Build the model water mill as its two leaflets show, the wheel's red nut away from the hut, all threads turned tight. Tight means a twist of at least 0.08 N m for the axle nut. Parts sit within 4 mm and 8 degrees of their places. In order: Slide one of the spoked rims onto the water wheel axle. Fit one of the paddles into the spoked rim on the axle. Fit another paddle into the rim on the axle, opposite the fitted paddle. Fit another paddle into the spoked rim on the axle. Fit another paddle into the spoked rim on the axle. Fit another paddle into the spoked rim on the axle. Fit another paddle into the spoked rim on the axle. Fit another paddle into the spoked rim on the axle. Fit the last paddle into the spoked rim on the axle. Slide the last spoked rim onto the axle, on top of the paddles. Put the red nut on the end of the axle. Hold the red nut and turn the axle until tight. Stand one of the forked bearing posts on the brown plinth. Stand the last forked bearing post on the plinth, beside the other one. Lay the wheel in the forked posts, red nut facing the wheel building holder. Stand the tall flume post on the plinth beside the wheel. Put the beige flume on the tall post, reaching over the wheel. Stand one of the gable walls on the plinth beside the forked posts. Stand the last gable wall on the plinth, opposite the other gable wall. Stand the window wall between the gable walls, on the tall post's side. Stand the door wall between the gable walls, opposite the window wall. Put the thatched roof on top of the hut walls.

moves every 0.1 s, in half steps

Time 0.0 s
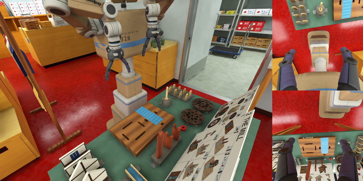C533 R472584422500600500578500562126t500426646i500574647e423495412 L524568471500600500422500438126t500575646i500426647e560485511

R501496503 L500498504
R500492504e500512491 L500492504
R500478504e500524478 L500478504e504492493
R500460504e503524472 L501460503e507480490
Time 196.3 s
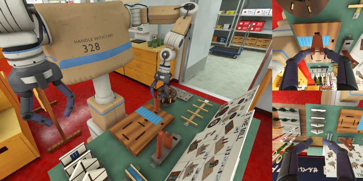C533 R448559314500600500570500572026t500478646i500521646e395477310 L526613404478595478570500429030t500523646i500476646e569516456

L497510501502500501500
L496522498504500502500
L496518498
L498506499
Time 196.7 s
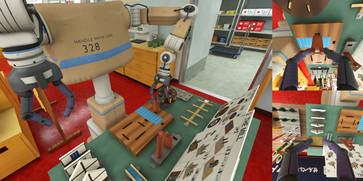C533 R448559314500600500570500572026t500478646i500521646e395477310 L525616403477595480570502429030t500523646i500476646e568518454

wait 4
L499498502
hold
hold
L498500504500502500500
hold
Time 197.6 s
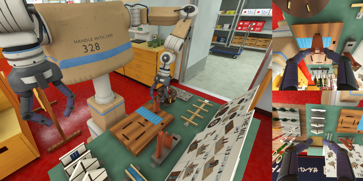C533 R448559314500600500570500572026t500478646i500521646e395477310 L525617403477595480570502428030t500523646i500476646e568519454

L498502504
L498504504
L499506502
L499506502
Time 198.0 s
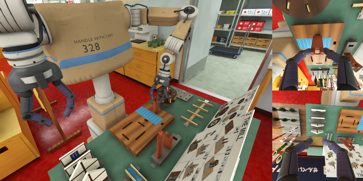C533 R448559314500600500570500572026t500478646i500521646e395477310 L525618403477595480569502428030t500523646i500476646e568519454

L499506502
L499506502
L499504502
hold
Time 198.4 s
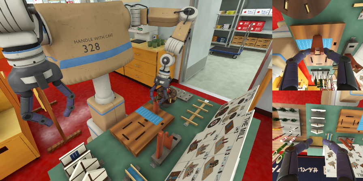C533 R448559314500600500570500572026t500478646i500521646e395477310 L525619403477595480570502428030t500523646i500476646e568521454

hold
hold
L499502502
L499508502e497502492
L499508502
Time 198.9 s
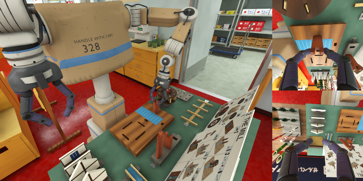C533 R448559314500600500570500572026t500478646i500521646e395477310 L525621403477595480569502428030t500523646i500476646e568521453

L499504502t500491497i500515495
L499502502t500497499i500505499
Lt500501500i500499500
Lt500503500i500497500
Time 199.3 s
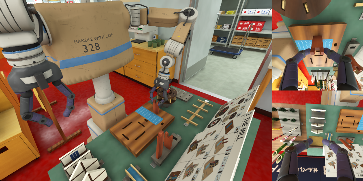C533 R448559314500600500570500572026t500478646i500521646e395477310 L525621403477595480569502428034t500525646i500474646e568521453

Lt500505500i500495500
Lt500511500i500490500
Lt500508500i500493500
hold
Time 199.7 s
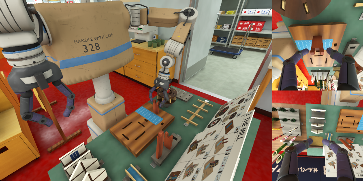C533 R448559314500600500570500572026t500478646i500521646e395477310 L525622403477595480570502428051t500534646i500466646e568522453

L498494504
L498476504
L500458500
L498452495
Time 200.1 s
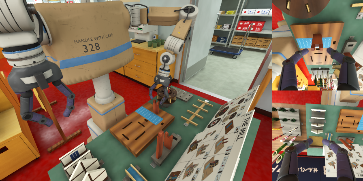C533 R448559314500600500570500572026t500478646i500521646e395477310 L526616403477595480570501428052t500535646i500466646e568519454

L499454484
L502458454
L506466424500500500500
L510470399
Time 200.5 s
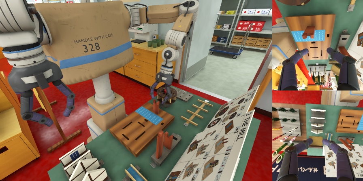C533 R448559314500600500570500572026t500478646i500521646e395477310 L526609391477595480570502428052t500535646i500466646e566513448

L511472388498500499500e467484421
L511478384e458490417
L512484382e450498415
L513494380e438510408
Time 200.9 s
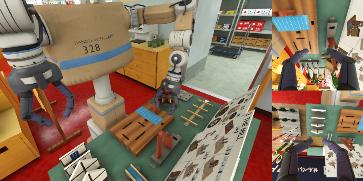C533 R448560314500600500570500572026t500478646i500521646e395478310 L529605366477595480569502428052t500535646i500466646e557511431

L513500385
L513512403496498498500
L512524430
L508528459
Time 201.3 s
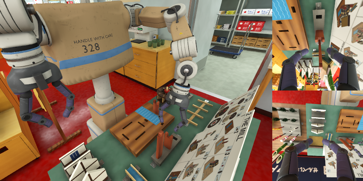C533 R448560314500600500570500572026t500478646i500521646e395477310 L531608347477595479570501428052t500535646i500466646e543516415

L504528488
L503520504
hold
L500500504
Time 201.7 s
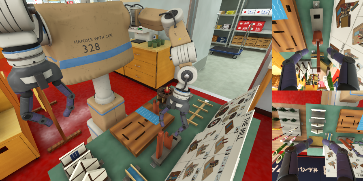C533 R448559314500600500570500572026t500478646i500521646e395477310 L532612346478595479570500429052t500535646i500466646e540520413

L498500504
hold
hold
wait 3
L499496506
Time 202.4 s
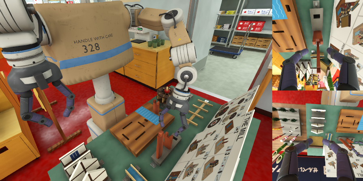C533 R448559314500600500570500572026t500478646i500521646e395477310 L531612346478595479570500429052t500535646i500466646e540520413

hold
L501496507
hold
hold
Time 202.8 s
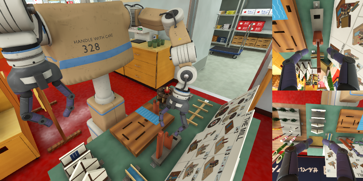C533 R448559314500600500570500572026t500478646i500521646e395477310 L532612347478595479570500429052t500535646i500466646e541520413

L500512504
L502526505
L502532505
L502532505
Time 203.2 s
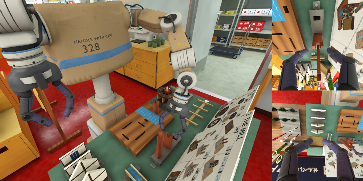C533 R448559314500600500570500572026t500478646i500521646e395477310 L532618347478595479570501429052t500535646i500466646e539524412

L500532504
L500530504t500495500i500505500
L500516504
Lt500495500
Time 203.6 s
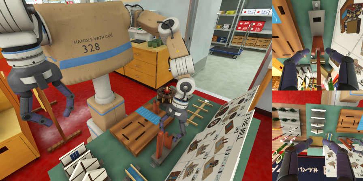C533 R448559314500600500570500572026t500478646i500521646e395477310 L532623347478595479570501429044t500530646i500470646e537529412

Lt500495500i500504500
Lt500495500i500504500
Lt500495500i500504500
Lt500496500i500504500
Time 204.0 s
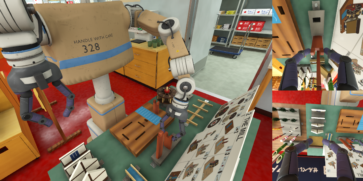C533 R448559314500600500570500572026t500478646i500521646e395477310 L532623347478595479570500429034t500524646i500474646e537529412

Lt500496500i500504500
Lt500498499i500504499
Lt500493498i500511497
Lt500488496i500518494
Lt500487496i500519494
Lt500487496i500519494
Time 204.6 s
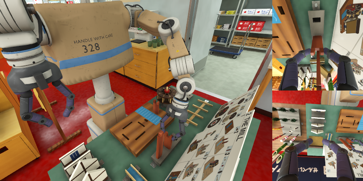C533 R448559314500600500570500572026t500478646i500521646e395477310 L532623347478595479570500429030t500523646i500476646e537529412

hold
L497494505
L499482506
L499468506
L498462508
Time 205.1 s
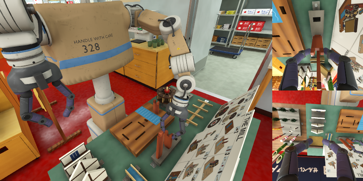C533 R448559314500600500570500572026t500478646i500521646e395477310 L532620347478595478570500429030t500523646i500476646e539526412

L494458515
L481456540
L466452565
L450454591
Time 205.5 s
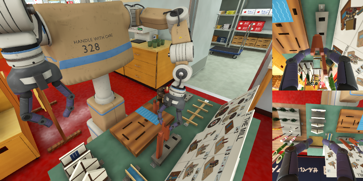C533 R448560314500600501570500572026t500478646i500521646e395477310 L528611354478595478570500429030t500523646i500476646e548518419

L441464607e553464562
L437478616
L434494617
L440508602
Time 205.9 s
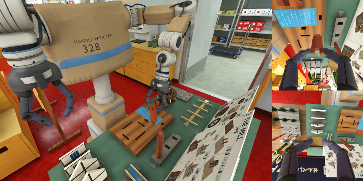C533 R447559314500600501570500572026t500478646i500521646e395477310 L516607376479595477570499429030t500523646i500476646e558513431

L451520585
L471526555
L486526527
L495518509
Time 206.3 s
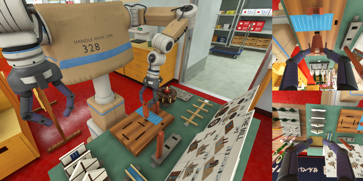C533 R448559314500600500570500572026t500478646i500521646e395477310 L510612388478595478570500429030t500523646i500476646e560518435

hold
hold
L498498504
hold
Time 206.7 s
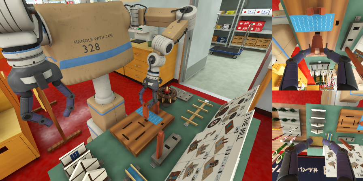C533 R448559314500600500570500572026t500478646i500521646e395477310 L509613388478595478570500429030t500523646i500476646e560519434

hold
L501498503
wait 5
L500498500
hold
hold
hold
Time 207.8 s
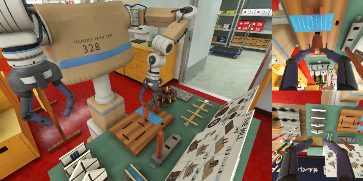C533 R448559314500600500570500572026t500478646i500521646e395477310 L509613388478595478570500429030t500523646i500476646e560519434

L501510503
L504518502501500503500
L504514502
L504506502
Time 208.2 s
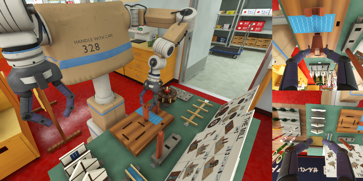C533 R448559314500600500570500572026t500478646i500521646e395477310 L510616388477595479570501429030t500523646i500476646e560521435

L501500503
hold
hold
L499498502
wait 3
L500500504
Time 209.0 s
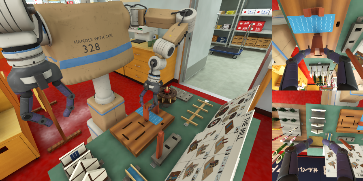C533 R448559314500600500570500572026t500478646i500521646e395477310 L510616388477595479570501429030t500523646i500476646e560521435

hold
L498502504
L498504504
L498506504e499500497
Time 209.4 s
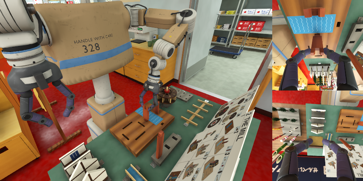C533 R448559314500600500570500572026t500478646i500521646e395477310 L510617388477595479570501429030t500523646i500476646e560522435

L501506503
L499506502
L501506503
hold
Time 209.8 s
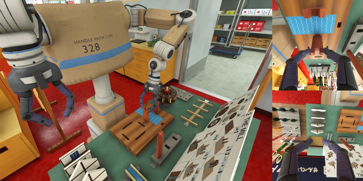C533 R448559314500600500570500572026t500478646i500521646e395477310 L510619388477595479570501429030t500523646i500476646e560523434

L498500504
L498498504
hold
hold
L499502502
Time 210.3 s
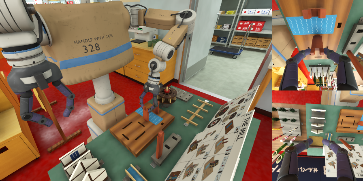C533 R448559314500600500570500572026t500478646i500521646e395477310 L510619388477595479570501429030t500523646i500476646e560523434

L499508502
L499510502
L501506503t500490497i500514496
Lt500497499i500505499
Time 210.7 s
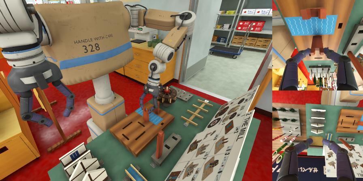C533 R448559314500600500570500572026t500478646i500521646e395477310 L510621388477595479570501429030t500523646i500475646e560524434

Lt500501500i500499500
Lt500503500i500497500
Lt500505500i500495500
Lt500511500i500491500
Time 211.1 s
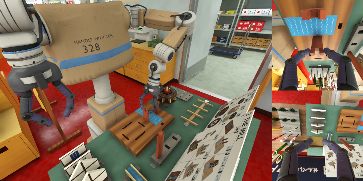C533 R448559314500600500570500572026t500478646i500521646e395477310 L510621388477595479570501429037t500526646i500472646e560525434

Lt500509500i500494500
Lt500505500
L498494504
L498474504
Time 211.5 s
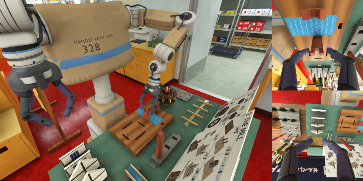C533 R448559314500600500570500572026t500478646i500521646e395477310 L510621388477595479570501429051t500534646i500466646e560524434

L501452503497500501500t500506500i500494500
L503436504491500509500t500512500i500488500
L508432506484498517500
L520436513477482522500
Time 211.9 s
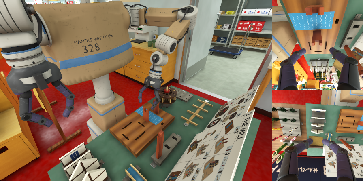C533 R447560314500600501570500572026t500478646i500521646e395477310 L510610388472592473570501429071t500544646i500457646e564518442

L531444519473460526500
L533462524473444529500e528524637
L532478526476432528500
L526492527480428530500
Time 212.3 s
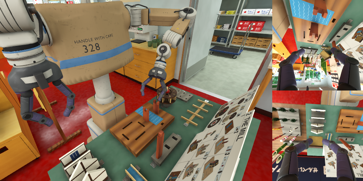C533 R448559314500600500570500572026t500478646i500521646e395477310 L517601391471579447591506458075t500546646i500455646e570522468

L522500527481428533500
L518508530480430534500
L515512533479430536500
L511514535478430538500
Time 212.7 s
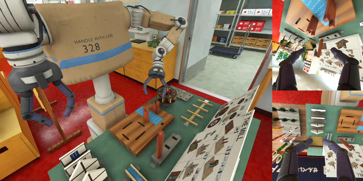C533 R448559314500600500570500572026t500478646i500521646e395477310 L522602396486565425596528506075t500546646i500455646e565536491

L507516538475432539500e450576557
L505522541472432540500
L504526545471434539500
L499528549466436539500
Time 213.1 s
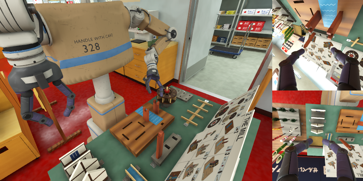C533 R448559314500600500570500572026t500478646i500521646e395477310 L524606404508550414571558540075t500546646i500455646e555551501

L494526551464438538500
L486528556460438538500e401588525
L480530560458438537500e378580538
L474532566457442534500e362566543
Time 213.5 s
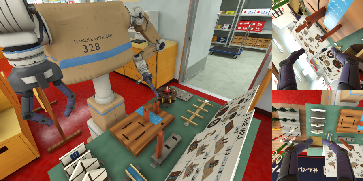C533 R448559314500600500570500572026t500478646i500521646e395477310 L523612416535533412532584544075t500546646i500455646e536568508

L470532570456444531500e353552538
L463534580456442529500e335540530
L458534584456444524500e317522521
L453538593461444518500e299502509
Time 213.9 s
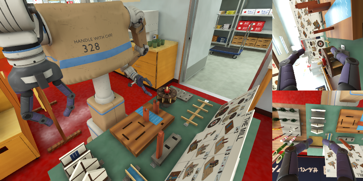C533 R448559314500600500570500572026t500478646i500521646e395477310 L518618432562517424499598521075t500546646i500455646e503575515

L456540597471446512500e300488485
L472538583485452508500e341484466
L494532558495462504500e396492461
L530526520501474503500e454500471
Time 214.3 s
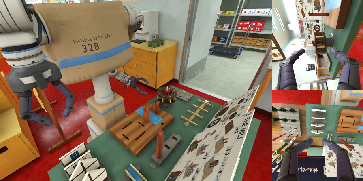C533 R447559314500600500570500572026t500478646i500521646e395477310 L514626449583512445489599506075t500546646i500455646e472573511

L554520492504484502500e489506483
L556514480504492502500e505508491
L542508481e506506497
L524502488e502502501
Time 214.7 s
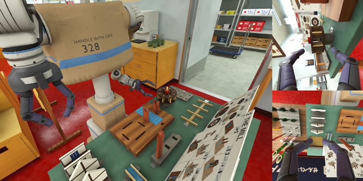C533 R448560314500600500570500572026t500478646i500521646e395477310 L524629446587513452488599507075t500546646i500455646e471575508

L508500497e496496503
hold
L499498502
hold
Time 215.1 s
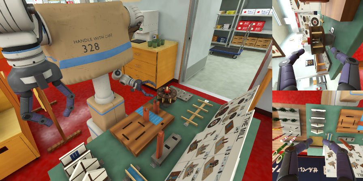C533 R448559314500600500570500572026t500478646i500521646e395477310 L525629446587514452488599507075t500546646i500455646e471574509

hold
hold
L514500496500506500500
L525502491500510500500
L532504487500510500500
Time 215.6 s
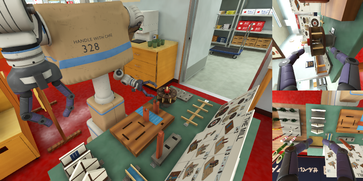C533 R447559314500600500570500572026t500478646i500521646e395477310 L528630444585514449488599507075t500546646i500455646e474575510

L533504485499508502500
L531502485
L525502486
L515502492
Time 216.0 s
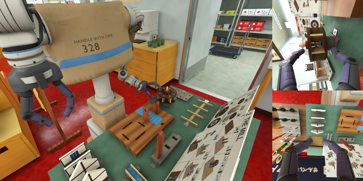C533 R448559314500600500570500572026t500478646i500521646e395477310 L534631441583514446488599507075t500546646i500455646e479576510

hold
L499498502
Lt500495500i500506500
hold
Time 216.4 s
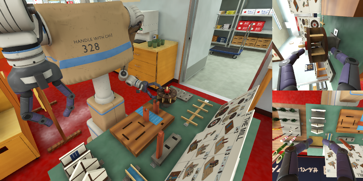C533 R448559314500600500570500572026t500478646i500521646e395477310 L535631440583514446488599507073t500545646i500456646e479577510

Lt500495500
Lt500495500i500505500
Lt500495500i500505500
Lt500495500i500505500
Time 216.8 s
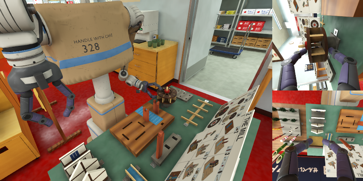C533 R448559314500600500570500572026t500478646i500521646e395477310 L535631440583514446488599507059t500538646i500462646e479577510

Lt500495500i500505500
Lt500495500i500505500
Lt500495500i500505500
Lt500499500i500500501
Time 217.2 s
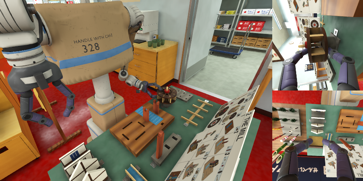C533 R448559314500600500570500572026t500478646i500521646e395477310 L535631440583514446488599507050t500533646i500467646e479577510

Lt500495499i500508499
Lt500489498i500518496
Lt500485496i500524493
Lt500485496
Lt500484496i500524493
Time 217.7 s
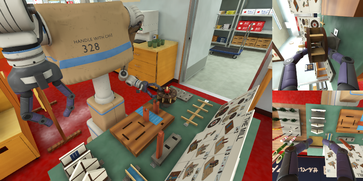C533 R448559314500600500570500572026t500478646i500521646e395477310 L535631440583514446488599507046t500531646i500468646e479577510

hold
hold
L498484504
L498470504
L499462502
